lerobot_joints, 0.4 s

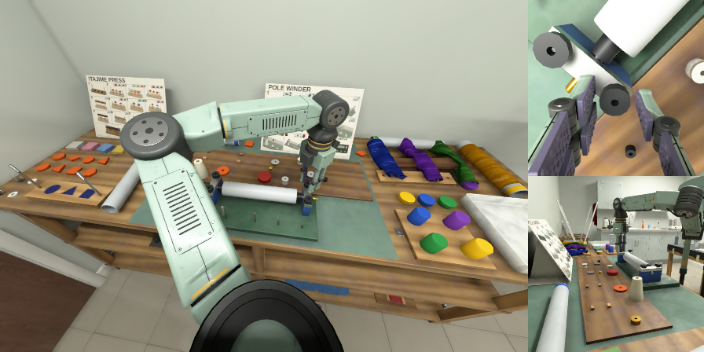R joints -42 109 81 114 69 90 -18, 639 -133 106, 0 0 -100, 81 58 0, 36. Torso joints 618. Base. Head 2 45. Camera 237 2 530, 71 2 -71, 3 -100 0
{"j1.pos": -42.1, "j2.pos": 108.9, "j3.pos": 81.3, "j4.pos": 113.5, "j5.pos": 69.4, "j6.pos": 90.1, "j7.pos": -18.3, "grip.pos": 30, "t1.pos": 618.1, "forward.pos": 0.0, "left.pos": 0.0, "turn_left.pos": 0.0, "pan.pos": 1.8, "tilt.pos": 45.0}

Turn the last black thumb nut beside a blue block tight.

{"j1.pos": -42.3, "j2.pos": 109.5, "j3.pos": 81.6, "j4.pos": 113.5, "j5.pos": 69.0, "j6.pos": 89.8, "j7.pos": -70.1, "grip.pos": 30, "t1.pos": 617.4, "forward.pos": -0.1, "left.pos": 0.1, "turn_left.pos": 0.0, "pan.pos": 1.8, "tilt.pos": 45.0}
